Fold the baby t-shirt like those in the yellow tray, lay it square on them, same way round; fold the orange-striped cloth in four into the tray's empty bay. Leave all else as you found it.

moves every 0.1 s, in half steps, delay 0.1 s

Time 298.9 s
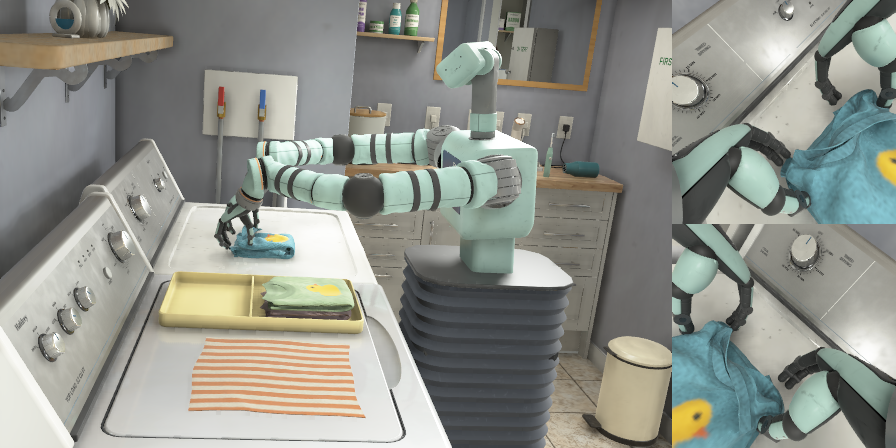C515 R450627700521597485403518481047t512510604i517569605m503569605e511581770 L450627669521596517597481485043t513489604i518433605m503432605e522580612

R513490510497504520500t500498500i500502500m500502500 L503498502501498510500
R511492509497504520500t500495500i500505500m500505500 L503502502502500508500
R510492506496502518500t500498500i500502500m500502500 L504502500502498508500
R510494504497502517500t500494500i500506500m500506500 L504500500501498510500
R507496504498504518500t500498500i500502500m500502500 L503500502501498510500
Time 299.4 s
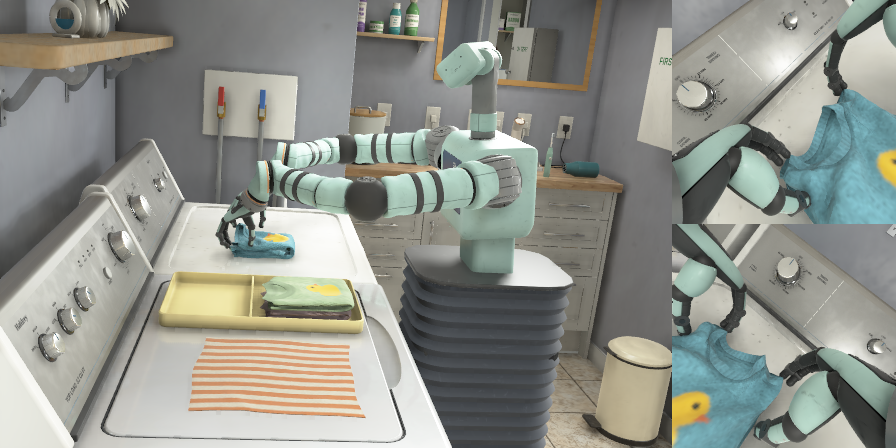C515 R452624703503598481401499484056t512505604i518574605m503574605e514582779 L451627670513598518599490486043t513489604i518433605m503432605e523581608

R507496504497504520500t500493500i500506500m500506500 L503500502501498510500
R506498501496504518500t500497500i500502500m500502500 L503500502501498510500
R506498499496504518500t500493500i500506500m500506500 L504502500501498510500
R507500497498504518500 L504504500501498510500
R510500492498504518500 L505504503501498510500
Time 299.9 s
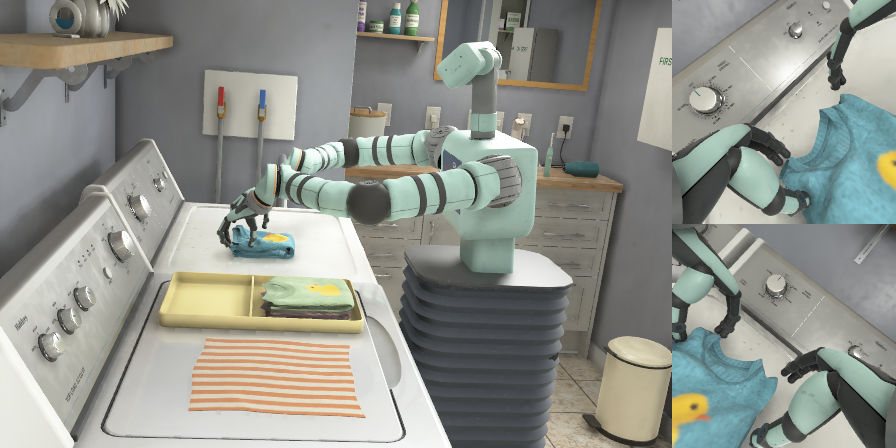C515 R453623703485596478402482488070t512498604i518580606m503580605e516586783 L451627670503598519599499488043t513489604i518433605m503432605e524582605

R512502484496504518500 L507502504501498510500
R515504476497504520500 L505504503503498511500
R516504475498502518500 L504504505503498511500
R509502485498502511500 L503502502
R506500494 Le501496498
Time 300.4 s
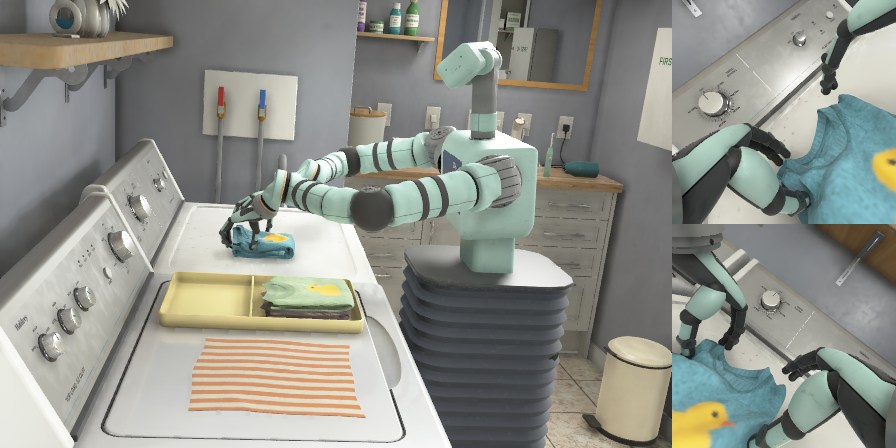C515 R455623699467592477407465492076t512495604i518584605m503583605e517592781 L451628671493598520599510490043t513489604i518433605m503432605e526585603

R503500499
hold
hold
hold
R502496501501498498500t501504500i500496500m500496500 L502496501t500501500i500499500m500499500
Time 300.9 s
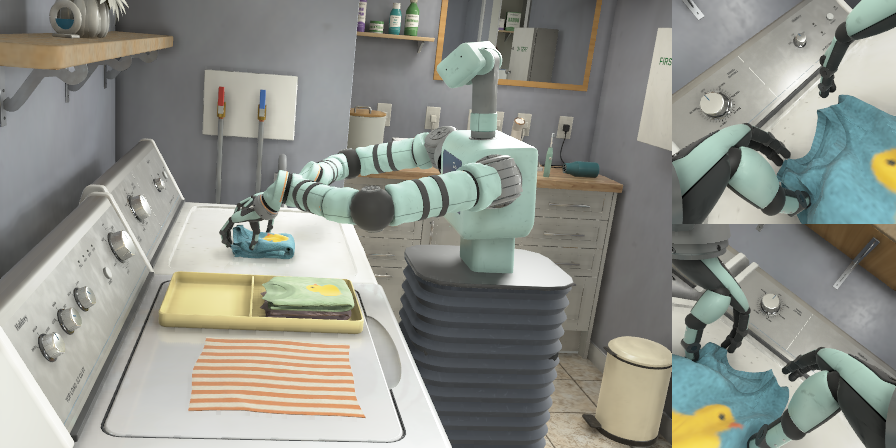C515 R456623698466591477407463492076t512495604i518584605m503583605e517593781 L451629671492598520599510490043t513489604i518433605m503432605e526584603

R500492500501496494500t501505501i500498500m500498500 L503490499
R499492502503496488500t500502500m500498500 L504484500499498497500
R499490502502496485500t500505500i500495500m500495500 L506480499
R500490500502496482500t500508500i500490500 L506484499499500497500
R500494500503494480500t500506500i500489500m500493500 L508488498500500496500
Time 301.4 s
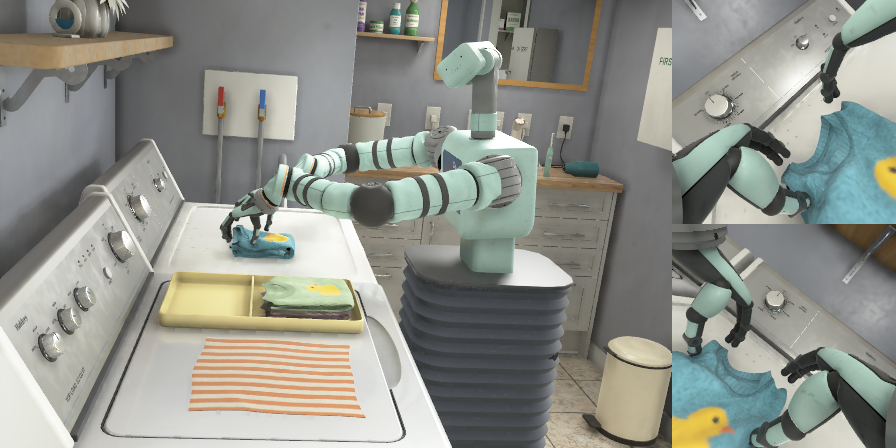C515 R455622698476594477404473489065t513501605i518578606m503578605e516589781 L452625671493598520599508491045t512489604i518432605m503432605e525582603

R500498500503494480500t500504500i500496500m500495500 L517492496499498497500
R502500501504494482500t500503500i500496500m500495500 L522496495499498497500
R502504501504494482500t500504500m500495500 L519498495499498497500
R499508502502496485500m500496500e494484491 L515502498
R496516500502496489500t500501500m500499500 L508512498
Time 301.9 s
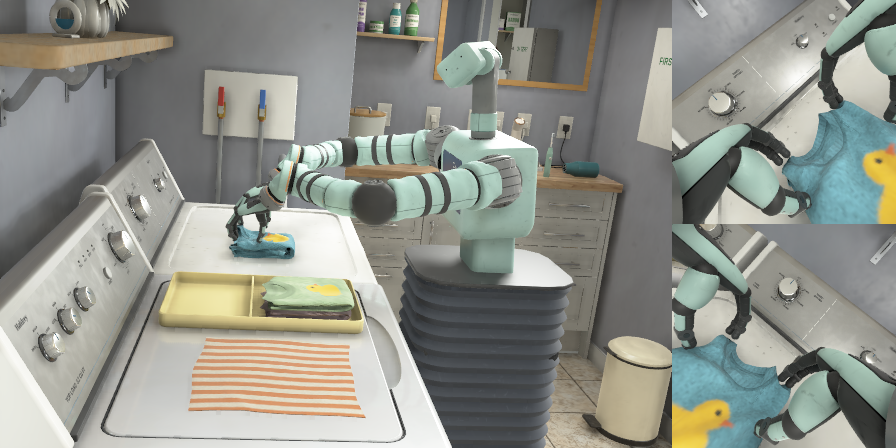C515 R456622698495598479402491483049t513508605i518569606m503570605e514584779 L456623670496598519600506493045t512489604i518432605m503432605e526580600

R491528499501498494500t500504500i500496500m500499500 L502522497
R489530498t500501500i500500499m500499500 L498524499501500498500
R491526499501500498500t500504500i500498500m500498500 L496522500499500497500
R494518501t500510499i500494499m500495499 L496516500499500497500
R497512501t500512498i500492499m500495499 L497510501
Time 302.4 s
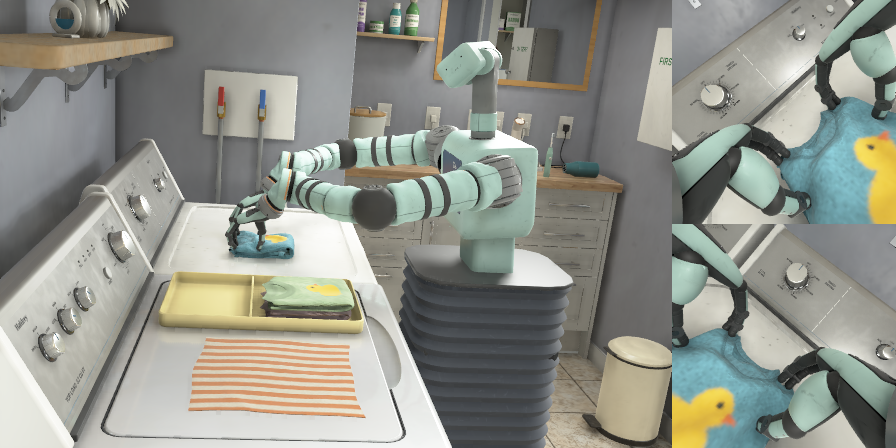C515 R453629698500598481402496481043t513511605i518566605m503568605e513585776 L455629670497598519600504493045t512489604i518432605m503432605e527583601

R498506499500500500500t500507499m500495500
Ri500497500m500496500
Rt500499500
hold
Rm500499500
Rt500499501
hold
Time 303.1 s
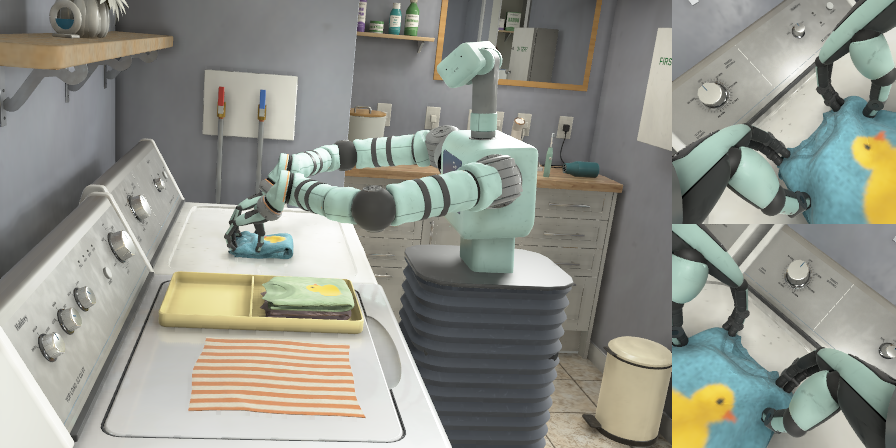C515 R452630698500598481402496481029t513518604i517559605m503561605e513586775 L455630670498598519600504493045t512490604i518432605m503432605e526584601

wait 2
Lt501500500
Rm500499501
hold
Ri500500501m500499500
Ri500499501
hold
R503504499t500498500i500502500m500502500 L503504499
R503506499t500494500i500507500m500507500 L502506501
R502506501t500491500i500510500m500509500 L502506501t499500500
R502506501t500492500i500508500 L502508501
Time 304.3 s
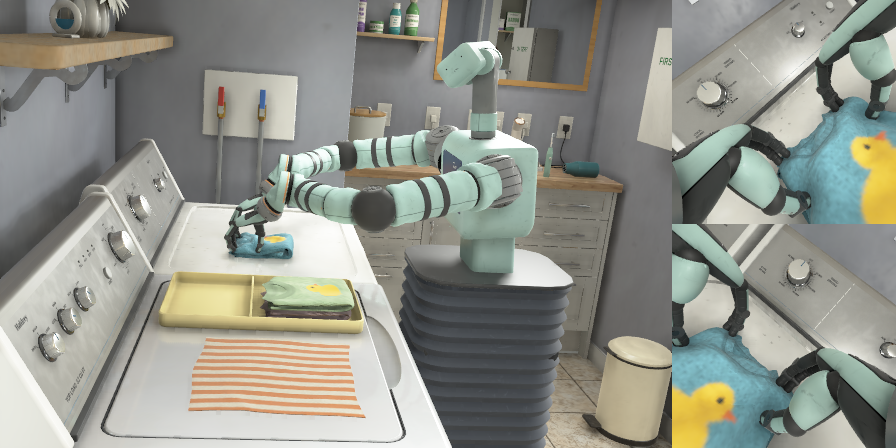C515 R452630698500598481402496481036t513515605i517563606m503564605e513586775 L455630670498598520600504493045t513490604i518432605m503432605e526584602

R502506501t500494500i500505500m500504500 L502508501
R502506501t500495500 L502508501m501500500
R503506499
hold
hold
Rt499502500i500498500m500497500 Lt500499500
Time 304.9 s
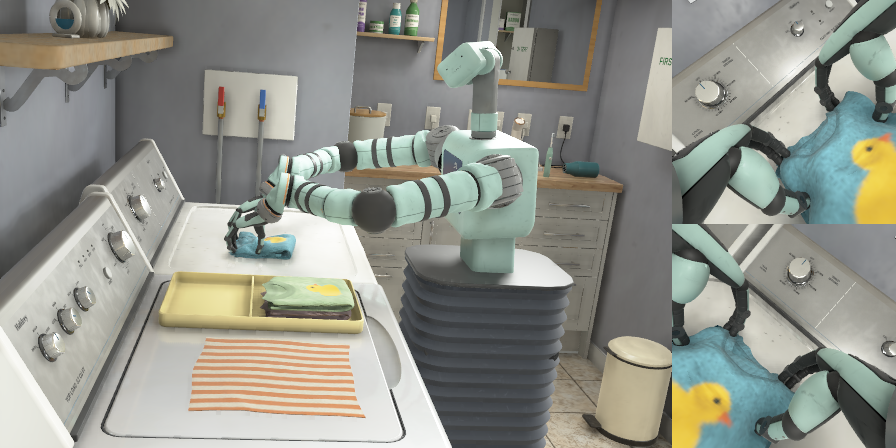C515 R452631698500598481402496481049t513508604i518569606m503569605e514587775 L455631670498598520600504493045t513490604i518432605m504432605e526585602

Rt500505500m500499500 Lt500493500i500504500m500502500
R502504501500500500500t500512499i500494499m500497499 Lt501487498i499508499m500504499
Rt501518498i500490499m500495499 Lt501483497i499511498m500506499
Rt500517497i500490498m500494499 L500504500t501489498m500506499
R500502500t500509499i500494499m500494500 Lt500496500i500504500
Rt499503500 Lt500500501m500502501
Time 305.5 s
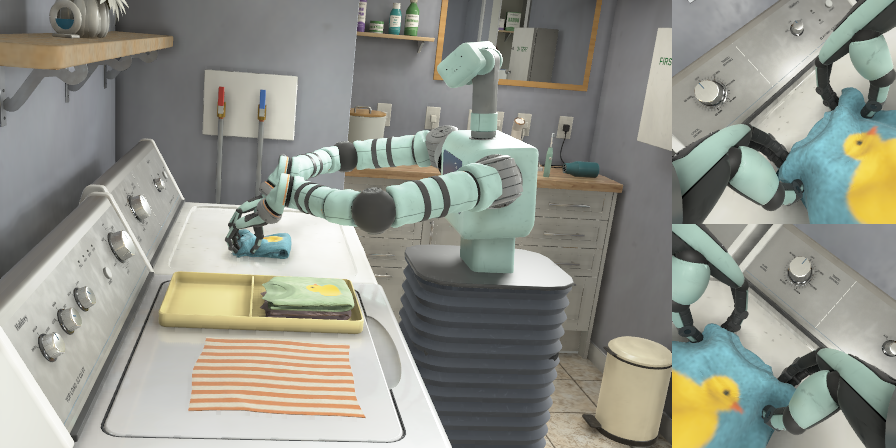C515 R452632698501598481402497481026t514523603i517560605m503564604e514587775 L455632670498598519600504493023t514475602i517441604m504437604e526585602

Rt499498501i500500501m500499501 Lt499503501i500499501
Rt499493501i500503501m500502501 Lt499506501i500497501m500499501
Rt499490502i500504501m500503501 Lt499508501i500495500m500498500
Rt499490501i500504500m500502500 Lt500508501
Rt499492501 Lt500506500i500496500m499498500
